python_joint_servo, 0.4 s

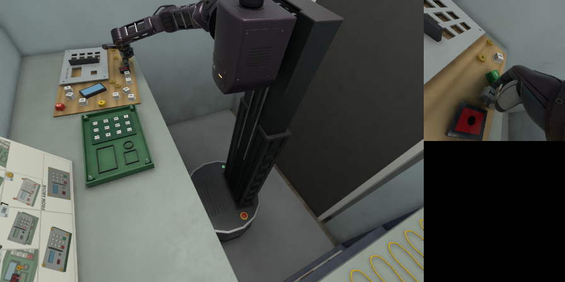R joints 41 64 -55 55 -140 69 -83, 418 -613 881, 0 0 -100, -9 -100 0, 12, tips 12 22 104, 13 57 105, 5 36 62, -8 34 55, -18 33 50. Torso joints 752. Base. Camera 338 525 1501, -25 -59 -77, -95 31 7
arm.servo_j([0.710, 1.120, -0.968, 0.968, -2.440, 1.207, -1.456])
arm.gripper.move(0.012)
arm.move_thumb(0.012, 0.022, 0.104)
arm.move_index(0.013, 0.057, 0.105)
arm.move_middle(0.005, 0.036, 0.062)
arm.move_ring(-0.008, 0.034, 0.055)
arm.move_little(-0.018, 0.033, 0.050)
torso.move(0.752)
base.move(0.000, 0.000, 0.000)

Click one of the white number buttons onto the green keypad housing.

arm.servo_j([0.732, 1.180, -0.958, 1.063, -2.419, 1.277, -1.459])
arm.gripper.move(0.000)
arm.move_thumb(0.014, 0.037, 0.100)
arm.move_index(0.015, 0.042, 0.101)
arm.move_middle(0.005, 0.036, 0.057)
arm.move_ring(-0.008, 0.034, 0.052)
arm.move_little(-0.017, 0.033, 0.047)
